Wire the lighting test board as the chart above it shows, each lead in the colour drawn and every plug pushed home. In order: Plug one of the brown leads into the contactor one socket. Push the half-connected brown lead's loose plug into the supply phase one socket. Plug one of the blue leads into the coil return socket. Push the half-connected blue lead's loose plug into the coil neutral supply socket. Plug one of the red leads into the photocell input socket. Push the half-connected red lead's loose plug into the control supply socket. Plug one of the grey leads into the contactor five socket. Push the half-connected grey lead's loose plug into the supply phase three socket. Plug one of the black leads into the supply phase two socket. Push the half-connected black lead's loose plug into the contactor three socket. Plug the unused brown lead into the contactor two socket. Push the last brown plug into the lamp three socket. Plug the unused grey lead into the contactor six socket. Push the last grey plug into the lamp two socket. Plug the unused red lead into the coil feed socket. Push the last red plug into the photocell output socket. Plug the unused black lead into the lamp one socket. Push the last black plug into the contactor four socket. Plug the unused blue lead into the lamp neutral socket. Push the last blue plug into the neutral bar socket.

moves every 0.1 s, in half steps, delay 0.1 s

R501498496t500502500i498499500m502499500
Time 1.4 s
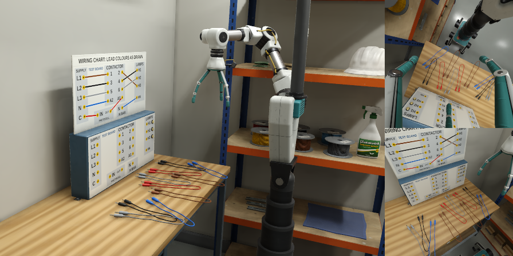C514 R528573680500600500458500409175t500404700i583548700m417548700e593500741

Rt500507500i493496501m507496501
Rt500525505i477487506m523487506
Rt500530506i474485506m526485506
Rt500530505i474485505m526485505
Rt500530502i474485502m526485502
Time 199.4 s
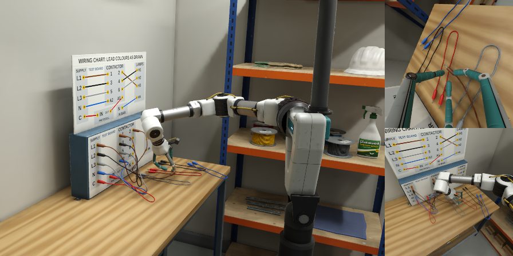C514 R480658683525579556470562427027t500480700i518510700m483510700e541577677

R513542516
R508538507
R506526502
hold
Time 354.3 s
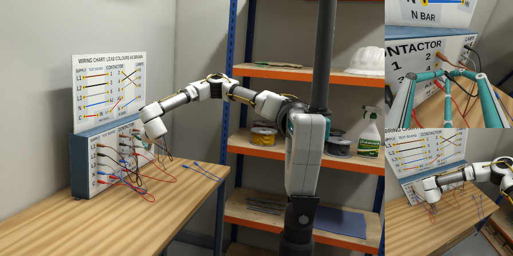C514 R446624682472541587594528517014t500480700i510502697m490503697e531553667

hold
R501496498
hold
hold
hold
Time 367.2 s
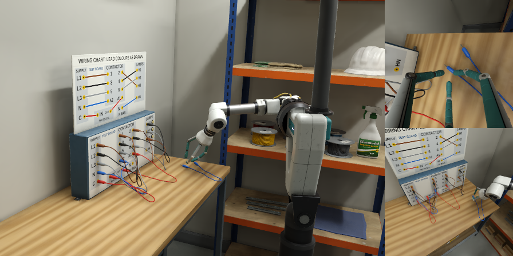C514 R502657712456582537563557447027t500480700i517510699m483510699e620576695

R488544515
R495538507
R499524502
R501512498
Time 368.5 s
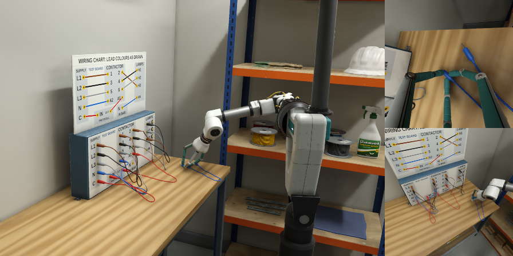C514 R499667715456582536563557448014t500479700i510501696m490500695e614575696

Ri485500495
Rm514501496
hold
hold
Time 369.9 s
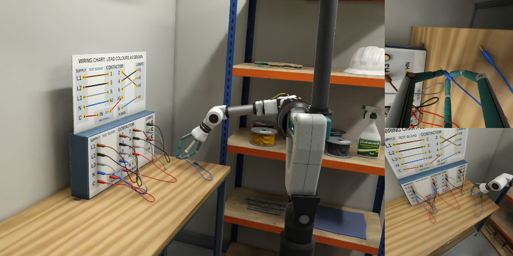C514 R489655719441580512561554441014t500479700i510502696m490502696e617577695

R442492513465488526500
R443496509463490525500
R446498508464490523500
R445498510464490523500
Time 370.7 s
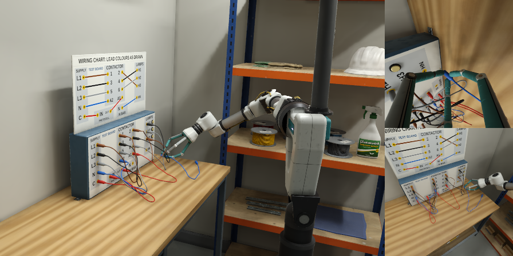C514 R469655721425560473558540429014t500479700i510502696m490502696e594573697

R462476486463490520500e421544488
R474474478466492517500e440542489
R484472475472494513500e459538491
R487478483482496508500e465528491
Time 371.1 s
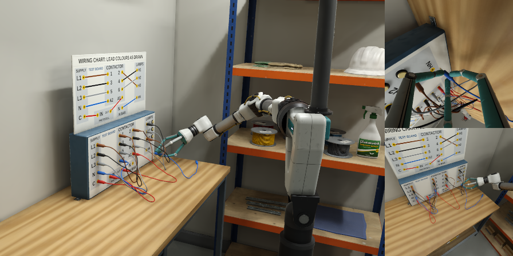C514 R463652719422547459558533426014t500479700i510502696m490502696e585578696

R486484491e467520492
R486490497
R490494498
hold
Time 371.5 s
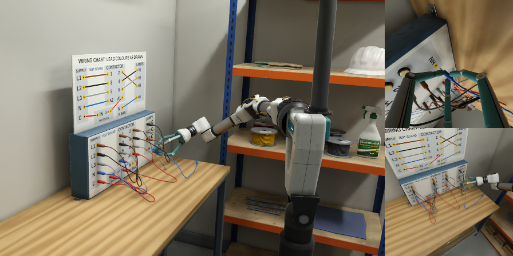C514 R460649717421541454559529424014t500479700i510502696m490502696e581580695

R499498497
hold
hold
R501496496
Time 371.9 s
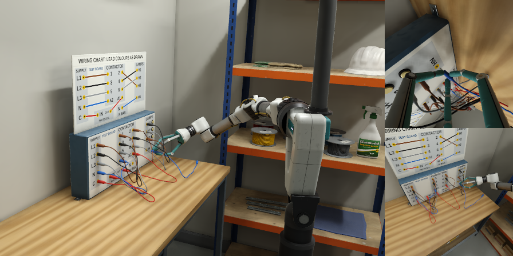C514 R459649717421541454559529424014t500479700i510502696m490502696e580581695

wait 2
R496494499501498504500
R489494500502498507500
R484496503
R482494502
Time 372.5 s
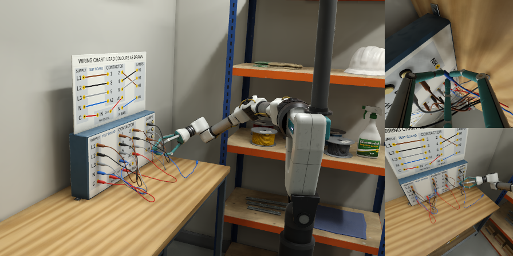C514 R458649718420539454559530425014t500479700i510502696m490502696e578582694

R484494503
R488494504
R488494504
R488494504
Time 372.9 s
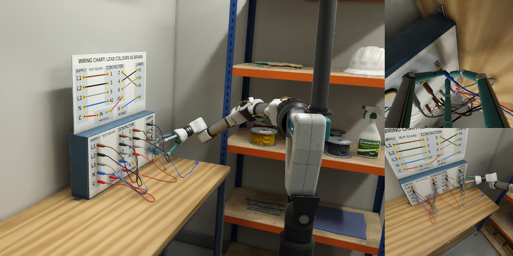C514 R455649719420539454559531425015t500479700i510503697m490503696e574584693

hold
R494494500
hold
hold
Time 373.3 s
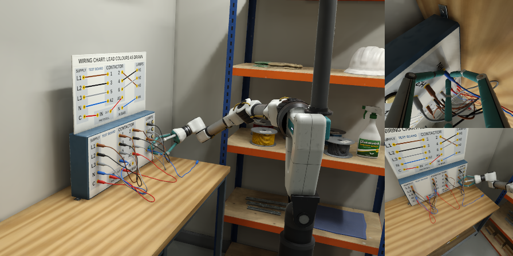C514 R453648720420539453559531425015t500479700i510505697m490504696e572585692

hold
R507496494i489497496m511498497
R510498491i496499499m504499499
R515498488t500499500i501500500m499500500
R518498485501500498500t500498500i501501500m499501500
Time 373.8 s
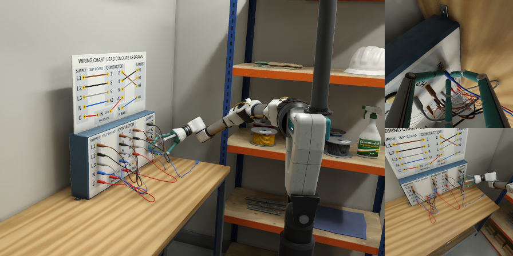C514 R453648720420539454558531425016t500479700i510505697m489504697e572585692

R521498482499500496500t500497500i501502500m499502500
R521498482498502493500t500499500i501502500m499502500
R516498485i502502500m498502500
R510498489t500501500i504503501m496503501
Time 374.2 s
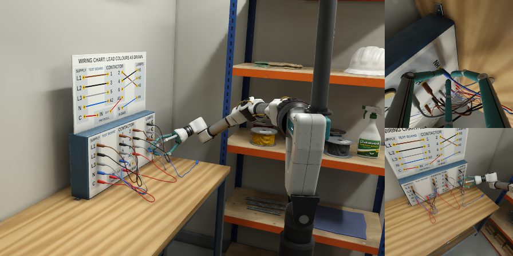C514 R456649718421540454559530425020t500477700i512506697m488505697e576582694

hold
Ri503502501
Rt500502500
hold
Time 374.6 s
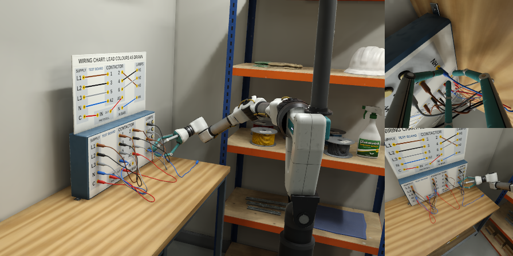C514 R457649717421541454559529424026t500477700i516509698m484508698e578581694

Rt500503499
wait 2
Ri489494501m513494500
Ri485491498m515492498
Ri486492498m514493498
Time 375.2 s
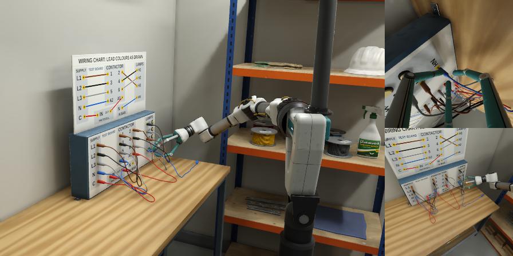C514 R457649717421541454559529424018t500478699i511506699m490505698e578581694

hold
Ri494497498
hold
hold
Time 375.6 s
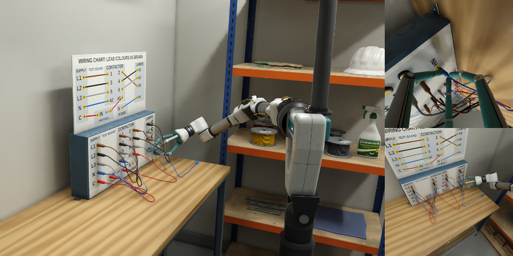C514 R457649717421541454559529424012t500477700i507503698m494503698e578581694

hold
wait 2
R494496500
R486496503
R480496508m506497498
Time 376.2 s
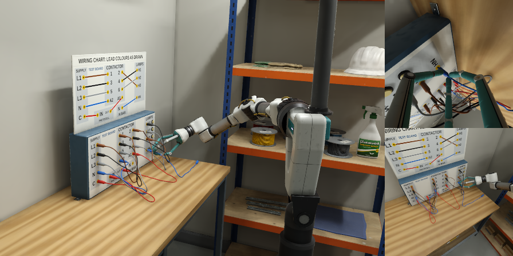C514 R457649717421541454559529424011t500477699i507503699m494503698e578581694

R476494506i493496497
R479496505i488491494m507492497
Ri483484491m512485494
Ri482479489m515480492
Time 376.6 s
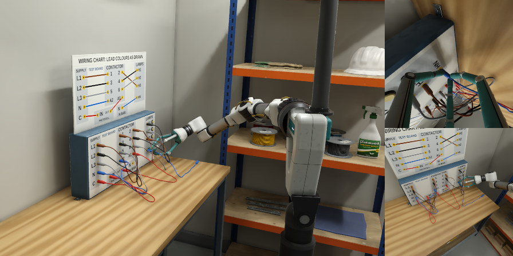C514 R455649719422541454559528425013t500480699i505507698m494508698e573584693

Ri483478488m516479490
R492494499i484477488m517478489
Ri484477488m518479488
hold
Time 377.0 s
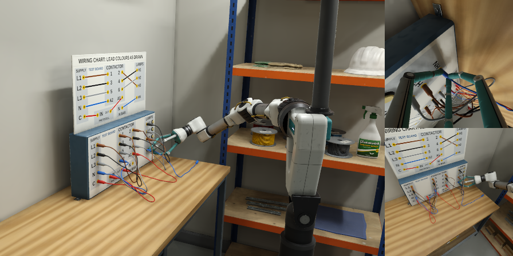C514 R455649718422541453560528425009t500476699i503502697m494502698e573584692

hold
R493492502t500505500i517510503m486510503
R496492499t500506500i520512503m483512503
R501494496t500506500i521513503m482512503
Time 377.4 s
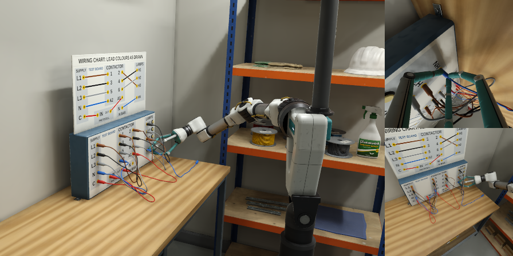C514 R454649719421541454559529424015t500479699i509504698m491505698e573584693

R512496490i507506501m493504501
R521494489i497499500m502499500
R526492493501502498500i494496500m505497500
R538486501508510496500
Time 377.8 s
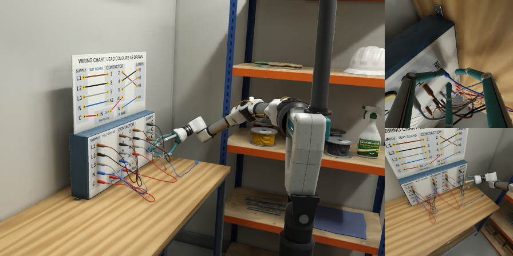C514 R456649719421541454559529424029t500481700i519511700m481511700e576582694

R550480510513520494500m502499500
R556474516521528490500t500499500
R553474517524532487500t500498500
R548474520524536486500
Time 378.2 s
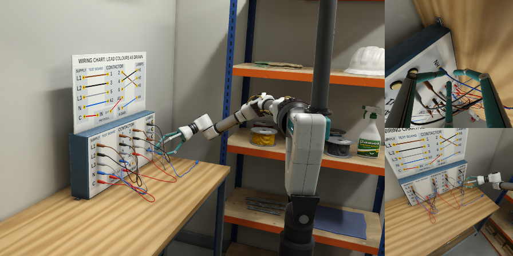C514 R463647722418548469550533420026t500481700i517510700m483510700e594576697

R546478521525536484500
R547478522523538483500
R547480517524536481500
R547486511521536482500
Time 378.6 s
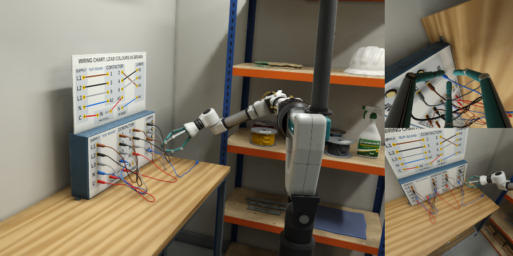C514 R471645727419559494536540416027t500480700i517510700m483510700e608573697

R547490505520534482500
R548496496518532481500
R547498489516532480500
R546502485514532480500
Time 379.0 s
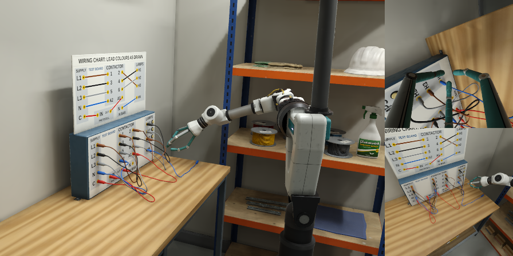C514 R479645729426566514525546415027t500480700i517510700m483510700e615569696

R545504482515534478500
R547506481515536476500
R548504479516540474500
R546504479514540473500
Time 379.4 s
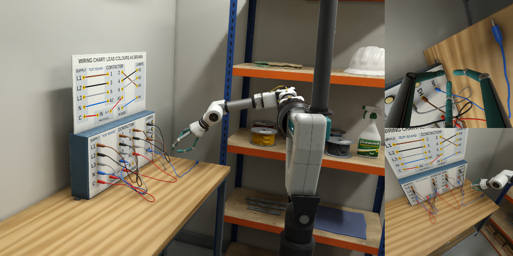C514 R486646727437572530516549415027t500480700i517510700m483510700e616567696

R545502476512540473500
R547502477510540472500
R549500477509540469500
R548500479509540469500
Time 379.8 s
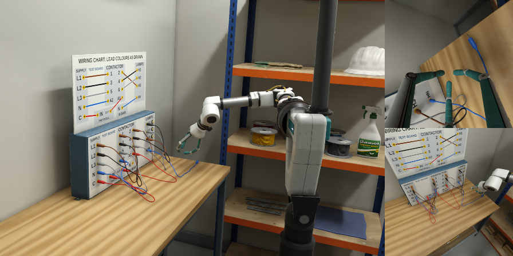C514 R495648724460578548504554416027t500480700i517510700m483510700e611568697

R549500482507540470500
R547504487505540470500
R546510496503540469500
R541518504500538470500
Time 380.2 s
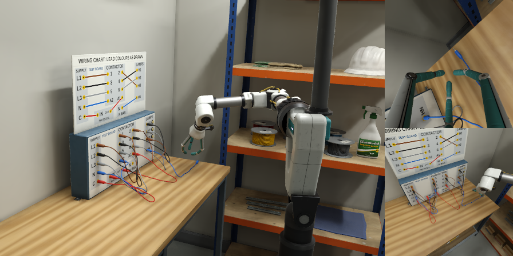C514 R505649723485581556495556417027t500480700i517510700m483510700e602570697

R531526515500536472500e433528497
R520528520498530476500e437528496
R513524517500520483500e456524497
Re475514497
